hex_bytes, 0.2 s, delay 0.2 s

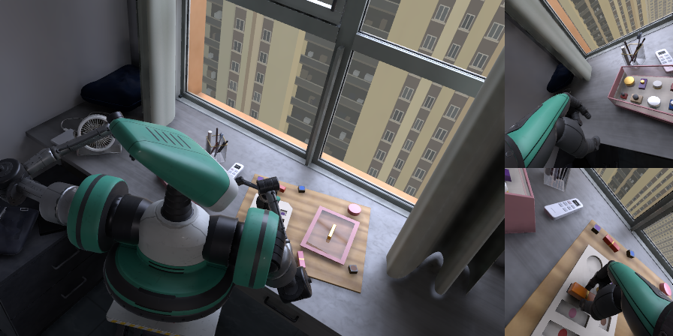R 182 1204 1071, -6 97 -22, 29 23 93, 7, tips 15 31 125, 15 61 126, 6 45 64, -10 41 58, -21 41 52. L -285 1016 1147, 1 100 0, -1 0 -100, 23, tips 15 -21 124, 15 -73 126, 7 -44 74, -10 -40 66, -22 -39 60. Base. Camera 2046, 8 67 74, 99 -13 0

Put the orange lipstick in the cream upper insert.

8047F080C6BF7EC804FFF800800800800800800800800800800800800800800800800800800800800800C12800800800800800800800800800800800800800800800800800800
